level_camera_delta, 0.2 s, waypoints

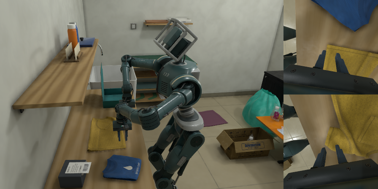R -102 793 1361, 0 100 -1, -99 -1 -13, 30. L -114 802 1097, 0 100 -1, -99 0 -13, 30. Base. Camera 866, 0 42 91, 100 0 0

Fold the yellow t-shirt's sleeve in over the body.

R499510498500500500500 L500508500 B500500500
